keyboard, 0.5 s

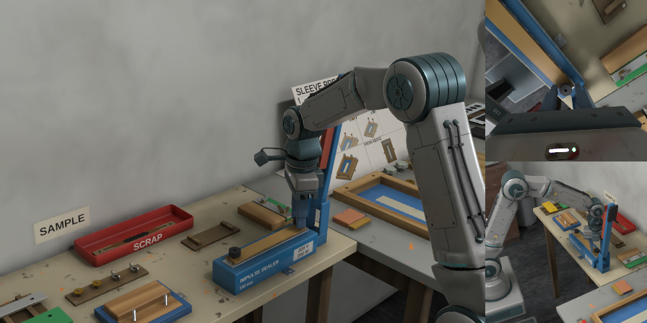R 142 642 1174, 2 100 2, -15 -1 99, 33. Camera 727, 1 40 92, 100 -3 0

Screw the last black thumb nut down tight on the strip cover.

> a1 f1 i1 q54 l7
